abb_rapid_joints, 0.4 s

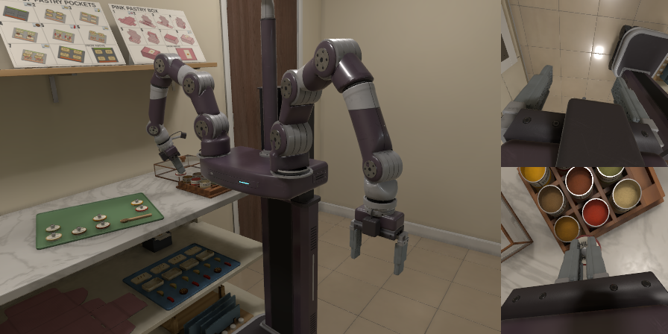R joints 79 18 33 111 -38 37 -29, 31 -468 103, -40 12 -91, 27 96 1, 12. L joints 72 20 32 100 0 27 -72, 173 527 97, 0 0 -100, 0 -100 0, 94. Torso joints 765. Base. Camera 885 858 542, -67 -69 -27, -71 71 -4
T_ROB_R: MoveAbsJ [78.9,17.9,33.0,110.8,-38.3,36.7,-29.0], vmax, fine, tool0;
T_ROB_R: g_MoveTo 12.0;
T_ROB_L: MoveAbsJ [71.6,20.3,32.5,100.0,0.0,27.4,-71.6], vmax, fine, tool0;
T_ROB_L: g_MoveTo 94.0;
Set_torso [764.8];
Set_base [0.0,0.0,0.0];

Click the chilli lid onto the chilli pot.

T_ROB_R: MoveAbsJ [97.6,22.1,30.7,105.6,-36.7,39.9,-31.2], vmax, fine, tool0;
T_ROB_R: g_MoveTo 0.3;
T_ROB_L: MoveAbsJ [71.6,20.2,32.5,100.0,0.0,27.3,-71.5], vmax, fine, tool0;
Set_base [0.0,-0.1,0.0];
